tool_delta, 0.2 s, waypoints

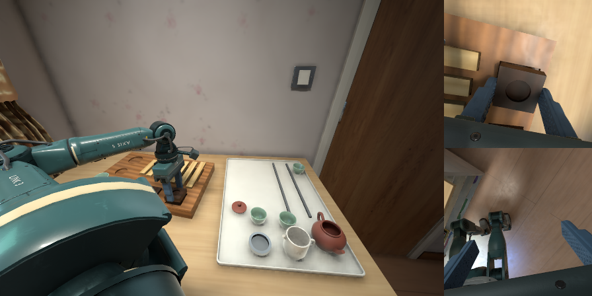R 456 155 -154, 0 100 0, 65 0 -76, 110. L -158 401 426, 8 99 -12, -23 -10 -97, 55. Base. Head 50 29. Camera 1270, 0 48 88, 100 0 0

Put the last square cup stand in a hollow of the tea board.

L499499507500500500490 B500500500 E500500
